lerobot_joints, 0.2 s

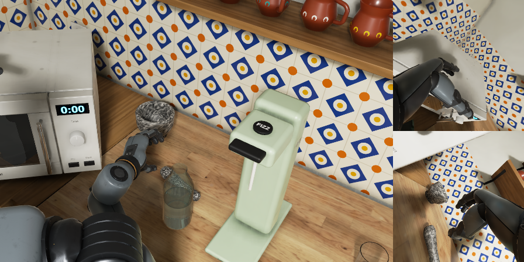R joints -9 19 -15 117 -48 -58 34, 542 -344 1042, 40 -61 -69, 84 -5 54, 56, tips 17 10 124, 27 83 125, 6 83 125, -16 83 121. L joints 52 49 -20 107 -126 68 -71, 616 22 1305, 32 -86 -40, -86 -44 26, 96, tips 17 13 122, 29 -106 124, 6 -107 125, -18 -107 121. Torso joints 756. Camera -291 -247 1831, 74 -20 -64, -20 -98 6
{"right_j1.pos": -8.5, "right_j2.pos": 19.2, "right_j3.pos": -14.9, "right_j4.pos": 117.3, "right_j5.pos": -48.1, "right_j6.pos": -57.7, "right_j7.pos": 34.3, "right_grip.pos": 59, "right_thumb_x.pos": 16.9, "right_thumb_y.pos": 10.2, "right_thumb_z.pos": 123.8, "right_index_x.pos": 26.8, "right_index_y.pos": 82.9, "right_index_z.pos": 125.0, "right_middle_x.pos": 5.6, "right_middle_y.pos": 83.1, "right_middle_z.pos": 124.7, "right_ring_x.pos": -15.8, "right_ring_y.pos": 83.0, "right_ring_z.pos": 121.2, "left_j1.pos": 51.8, "left_j2.pos": 48.7, "left_j3.pos": -20.5, "left_j4.pos": 107.5, "left_j5.pos": -125.8, "left_j6.pos": 68.4, "left_j7.pos": -71.0, "left_grip.pos": 100, "left_thumb_x.pos": 16.8, "left_thumb_y.pos": 12.6, "left_thumb_z.pos": 122.0, "left_index_x.pos": 29.1, "left_index_y.pos": -105.9, "left_index_z.pos": 123.5, "left_middle_x.pos": 5.6, "left_middle_y.pos": -106.9, "left_middle_z.pos": 124.6, "left_ring_x.pos": -18.0, "left_ring_y.pos": -107.0, "left_ring_z.pos": 121.0, "t1.pos": 755.6}

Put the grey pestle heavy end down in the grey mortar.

{"right_j1.pos": -0.4, "right_j2.pos": 13.0, "right_j3.pos": -10.5, "right_j4.pos": 112.1, "right_j5.pos": -45.0, "right_j6.pos": -71.4, "right_j7.pos": 34.6, "right_grip.pos": 59, "right_thumb_x.pos": 17.0, "right_thumb_y.pos": 10.0, "right_thumb_z.pos": 123.6, "right_index_x.pos": 26.7, "right_index_y.pos": 83.1, "right_index_z.pos": 125.0, "right_middle_x.pos": 5.6, "right_middle_y.pos": 83.4, "right_middle_z.pos": 124.7, "right_ring_x.pos": -16.1, "right_ring_y.pos": 82.9, "right_ring_z.pos": 121.2, "left_j1.pos": 51.9, "left_j2.pos": 48.7, "left_j3.pos": -20.5, "left_j4.pos": 107.4, "left_j5.pos": -125.8, "left_j6.pos": 68.4, "left_j7.pos": -71.0, "left_grip.pos": 100, "left_thumb_x.pos": 16.8, "left_thumb_y.pos": 12.6, "left_thumb_z.pos": 122.0, "left_index_x.pos": 29.1, "left_index_y.pos": -105.9, "left_index_z.pos": 123.5, "left_middle_x.pos": 5.6, "left_middle_y.pos": -106.9, "left_middle_z.pos": 124.6, "left_ring_x.pos": -18.0, "left_ring_y.pos": -107.0, "left_ring_z.pos": 121.0, "t1.pos": 755.1}
